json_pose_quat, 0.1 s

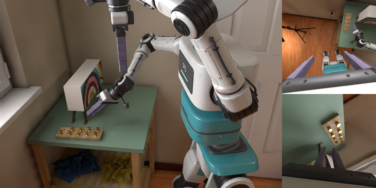R 543 -307 859, 72 -17 -67, 59 66 47, 28. L 372 28 1275, 0 0 -100, 0 -100 0, 128. Base. Camera 386 891 1630, -7 -87 -49, -99 10 -4
{"right": {"position": [0.543, -0.307, 0.859], "rotation": [0.396, 0.402, 0.821, 0.091], "gripper": 0.028}, "left": {"position": [0.372, 0.028, 1.275], "rotation": [0.000, 1.000, 0.001, 0.001], "gripper": 0.128}, "base": [0.000, 0.000, 0.000]}

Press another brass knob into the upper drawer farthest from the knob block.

{"right": {"position": [0.576, -0.275, 0.851], "rotation": [0.363, 0.274, 0.890, 0.035]}, "left": {"rotation": [0.001, 1.000, 0.001, 0.000]}}
